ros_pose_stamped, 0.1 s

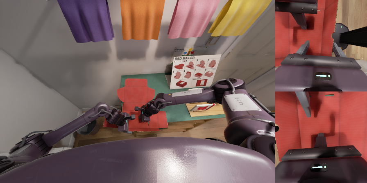R 358 -43 863, 3 38 -92, 100 -5 2, 0. L 292 32 903, -4 -38 -93, -100 10 0, 81. Base. Head -5 56. Camera 124 -5 1588, 56 -5 -83, -9 -100 0
right_pose: {position: {x: 0.3580, y: -0.0432, z: 0.8626}, orientation: {x: -0.711, y: -0.676, z: -0.147, w: 0.129}}
right_gripper: {position: 0.0000}
left_pose: {position: {x: 0.2921, y: 0.0320, z: 0.9034}, orientation: {x: 0.659, y: -0.727, z: 0.129, w: 0.144}}
left_gripper: {position: 0.0810}
base: {forward: 0.0000, left: 0.0000, turn_left: 0.000}
head: {pan: -0.085, tilt: 0.977}

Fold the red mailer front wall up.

right_pose: {position: {x: 0.3527, y: -0.0461, z: 0.8542}, orientation: {x: -0.713, y: -0.676, z: -0.137, w: 0.130}}
left_pose: {position: {x: 0.3170, y: 0.0294, z: 0.8959}, orientation: {x: 0.660, y: -0.726, z: 0.131, w: 0.141}}
left_gripper: {position: 0.0802}
base: {forward: 0.0000, left: 0.0001, turn_left: 0.000}
